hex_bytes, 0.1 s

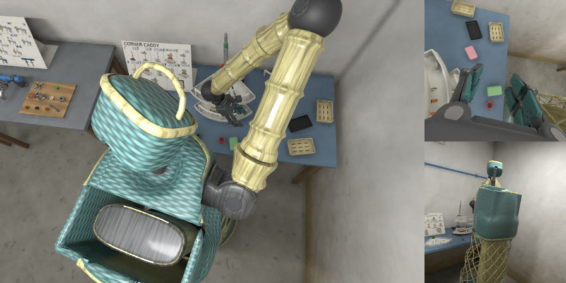R 66 1010 495, 53 83 -15, -28 1 -96, 58. Base. Camera 1297, -6 94 35, 100 6 0

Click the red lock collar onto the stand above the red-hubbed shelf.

7A28478817E18977FE7C5800800800
